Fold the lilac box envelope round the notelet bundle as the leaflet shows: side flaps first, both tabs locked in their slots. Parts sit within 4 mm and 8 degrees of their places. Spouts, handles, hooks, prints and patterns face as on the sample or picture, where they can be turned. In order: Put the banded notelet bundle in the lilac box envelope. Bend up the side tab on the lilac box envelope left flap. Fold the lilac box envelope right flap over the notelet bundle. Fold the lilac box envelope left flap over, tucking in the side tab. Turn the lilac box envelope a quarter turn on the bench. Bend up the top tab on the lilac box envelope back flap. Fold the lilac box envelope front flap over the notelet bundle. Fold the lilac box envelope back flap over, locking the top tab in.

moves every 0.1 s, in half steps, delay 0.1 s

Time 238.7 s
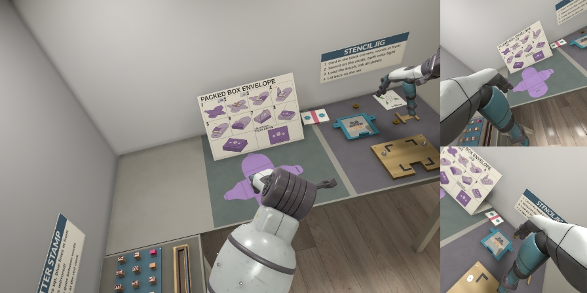C545 R627691463500600500461500592119t521486652i530630654m506630655e729700412 L503676359500600500539500408119t521514652i530370654m506370654e458678250

hold
R500494500 L500494500
R502482499e505476496 L502482499e498500513
R502464499e508454493 L502466499e499494520
R502448499e506442492 L500454497e500488527
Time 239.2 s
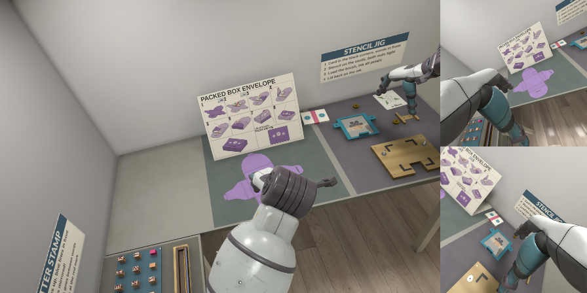C545 R627689463500600500461500592119t521486652i530630654m506630655e729698412 L503673359500600501539501408119t521514652i530370654m506370654e457678251

R500442497501500502500e502442493 L500444497501500502500e501482531
R499444498e502442493 L500444500e501476526
R498452501e502446493 L501450502e501472523
R500458503e502450493 L501456502e502472517
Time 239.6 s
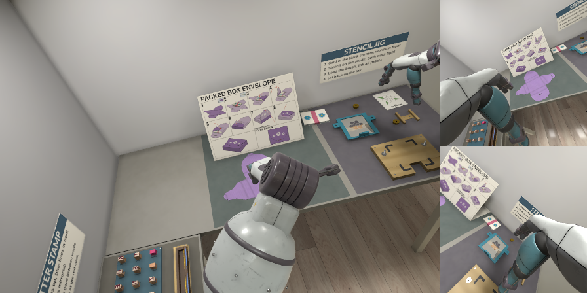C545 R627677462500600501461499592119t521486652i530630654m506630655e730686410 L503662359500600502539502408119t521514652i530370654m506370654e457674257

R500456500e502450493 L500456500e503470516
R500452500e500448494 L498452501e502470517
R500454500e502450496 L500454500e503472519
R500462500e502456496 L500462500e503476516
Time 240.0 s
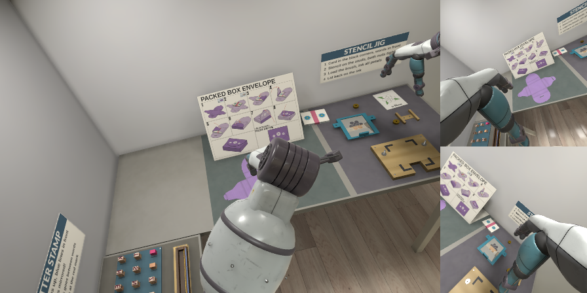C545 R627668462500600501461499592119t521486652i530630654m506630655e731676409 L503652359500600501539502408119t521514652i530370654m506370654e458668260

R500468500e502460496 L498466501e503480516
R498470501e502464496 L498470501e503484516
R500480503499500498500e503470495 L500480503497500500500e503488513
R498494501e503482495 L500492503e501496507
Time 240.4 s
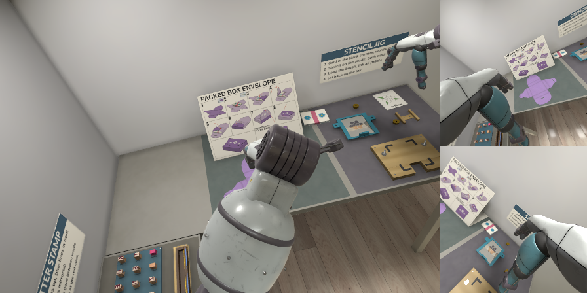C545 R627661463500600501461499592119t521486652i530630654m506630655e731667408 L503646359500600501539501408119t521514652i530370654m506370654e458664263

R500502500 Le501500504
L500504500
hold
hold
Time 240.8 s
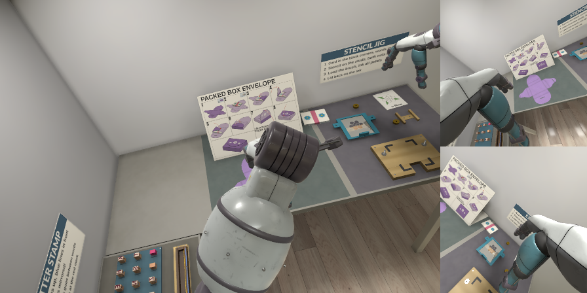C545 R627662463501600500461500592119t521486652i530630654m506630655e731665408 L503646359500600500539500408119t521514652i530370654m506370654e459664264

R500498500
hold
R501500502498500501500
R504502502498502504500
R507504505497502505500
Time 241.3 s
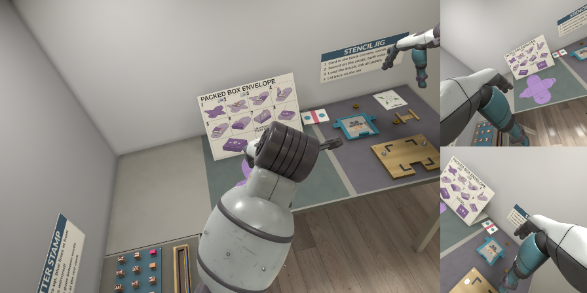C545 R627662463500600500461500592119t521486652i530630654m506630655e731665408 L503646359500600500539500408119t521514652i530370654m506370654e459664264

R510506505495504507500
R510508505492504509500
R511510504489506512500e513518491
R510512505489506515500e511522491
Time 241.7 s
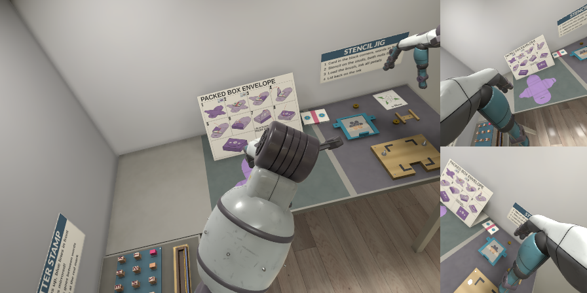C545 R628663463494600496464502593119t521486652i530630654m506630655e733666407 L503646359500600500539500408119t521514652i530370654m506370654e459664264

R507514505486506518500e518522487
R497516500481508524500
R481516487475510532500
R460514476469510541500e515526487
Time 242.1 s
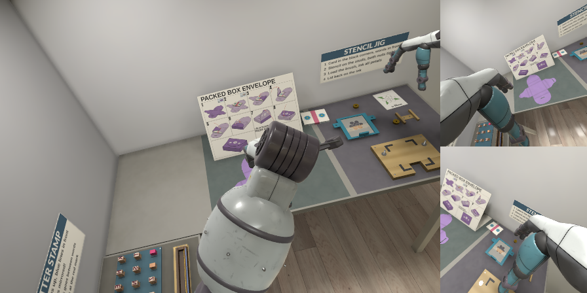C545 R628666463480597485468507594119t521486652i530630654m506630655e736671404 L503646359500600500539500408119t521514652i530370654m506370654e459663264

R443508468465510544500e514520488
R432500459460510548500e512516489
R425494451454510551500e506522492
R425484448447512552500e506522492
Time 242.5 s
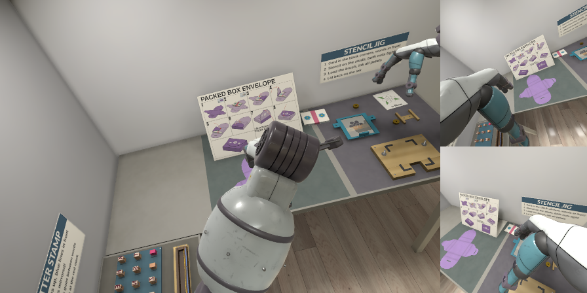C545 R615666455450579465470522593119t521486652i530630654m506630655e738675402 L503646359500600500539500408119t521514652i530370654m506370654e459663264

R427476450440514553500e503524492
R431466454433516554500e503524492
R439460461426518552500e505526490
R448452468417520551500e505526490
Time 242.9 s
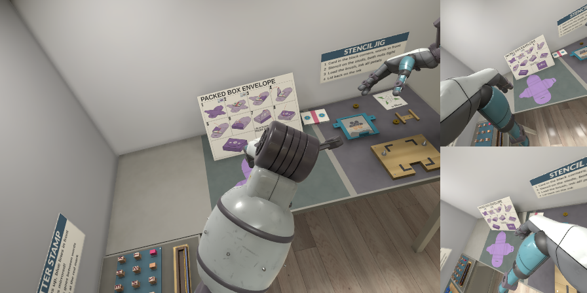C545 R599659445424537446466548581119t521486652i530630654m506630655e739680401 L503646359500600500539500408119t521514652i530370654m506370654e459663264

R457448482410520550500e506526489
R468448497405520549500e508526488
R478448511398520547500e505526488
R487452528391518545500e505526488
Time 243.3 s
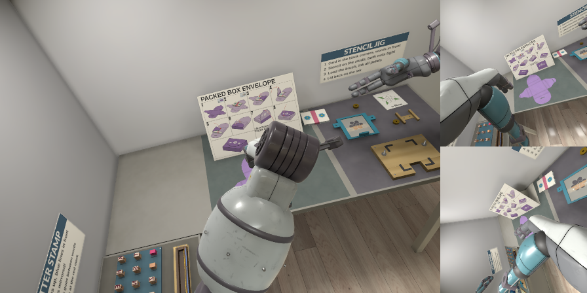C545 R591646442414476454454575547119t521486652i530630654m506630655e740684399 L503646359500600500539500408119t521514652i530370654m506370654e459663264

R496456541388518545500e504524489
R502460551389518544500e509516489
R511458555395518541500
R515458553400516540500
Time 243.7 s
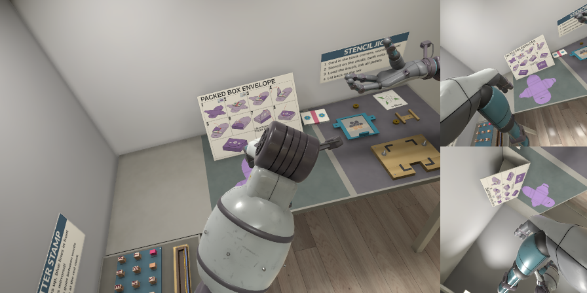C545 R591635453426432501432574494119t521486652i530630654m506630654e741689397 L503646359500600500539500408119t521514652i530370654m506370654e459663264

R520460549405516541500
R521468545408514541500
R526482544410512540500
R529498542410512540500
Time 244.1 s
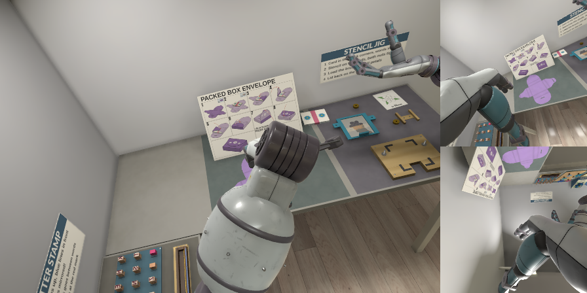C545 R596627465449433554414536464119t521486652i530630654m506630654e743688396 L503646359500600500539500408119t521514652i530370654m506370654e459663264

R530512537411512541500e509486498
R531524532412512543500e509490498
R531536526414512544500e510490496
R531546520415514543500e509488498
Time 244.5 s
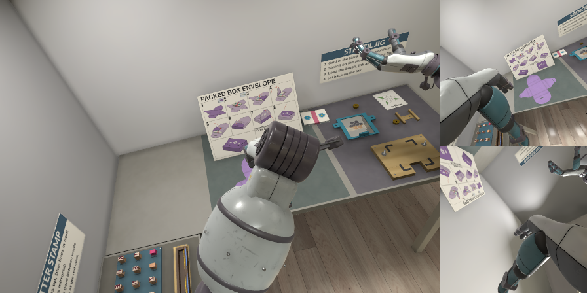C545 R603632474470468590408486464119t521486652i530630654m506630654e744685396 L503646359500600500539500408119t521514652i530370654m506370654e459663264

R532554515417516541500e509486498
R531566508417516541500e506492498
R529576506415518540500e502496499
R522586507417520536500e495500504
